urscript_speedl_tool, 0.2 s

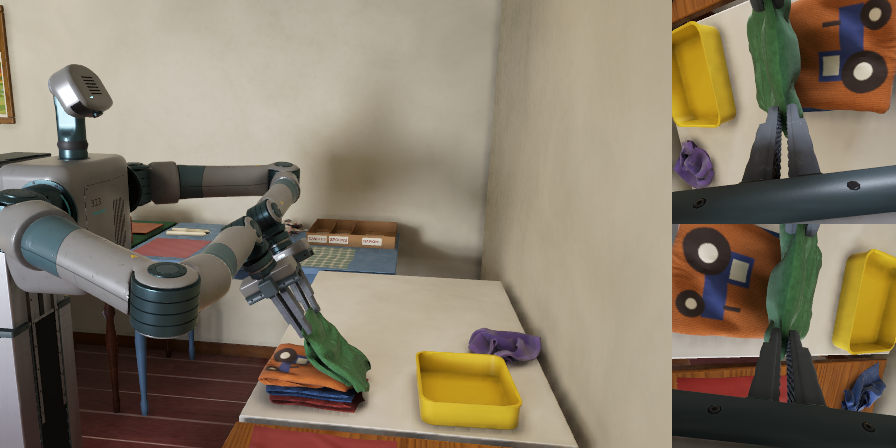R -63 513 1183, 51 85 10, 86 -51 -9, 7. L -48 514 1305, 48 85 -21, -86 51 9, 8. Base. Camera 1472, 0 22 98, 100 -2 0

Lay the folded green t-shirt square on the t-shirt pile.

speedl(in_tool([-0.005, -0.082, 0.020, -0.15, -0.01, -0.02]), a=5) # right
rq_move(246) # right
speedl(in_tool([-0.002, 0.080, 0.018, 0.17, -0.02, 0.04]), a=5) # left
rq_move(246) # left
set_base([0.000, 0.000, 0.00])
